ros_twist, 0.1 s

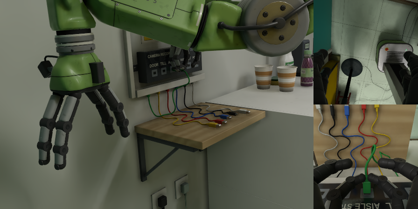R 580 -275 184, -1 0 -100, 17 99 0, 38, tips 18 -27 131, 18 27 131, -18 10 143, -18 -8 143. L 378 405 168, 0 0 -100, 0 -100 0, 126, tips 18 74 147, 18 -74 147, -18 -74 147, -18 74 147. Base. Camera -24 765 353, 56 -79 -24, -82 -56 -7

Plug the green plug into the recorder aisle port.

right_twist: {linear: {x: 0.008, y: -0.004, z: -0.006}, angular: {x: 0.00, y: 0.00, z: 0.00}}
right_gripper: {position: 0.038}
right_thumb: {thumb_x: 0.000, thumb_y: 0.000, thumb_z: 0.000}
right_index: {index_x: 0.000, index_y: 0.000, index_z: 0.000}
right_middle: {middle_x: 0.000, middle_y: 0.000, middle_z: 0.000}
right_ring: {ring_x: 0.000, ring_y: 0.000, ring_z: 0.000}
left_twist: {linear: {x: 0.000, y: 0.000, z: 0.000}, angular: {x: 0.00, y: 0.00, z: 0.00}}
left_gripper: {position: 0.126}
left_thumb: {thumb_x: 0.000, thumb_y: 0.000, thumb_z: 0.000}
left_index: {index_x: 0.000, index_y: 0.000, index_z: 0.000}
left_middle: {middle_x: 0.000, middle_y: 0.000, middle_z: 0.000}
left_ring: {ring_x: 0.000, ring_y: 0.000, ring_z: 0.000}
cmd_vel: {linear: {x: 0.000, y: 0.000}, angular: {z: 0.00}}
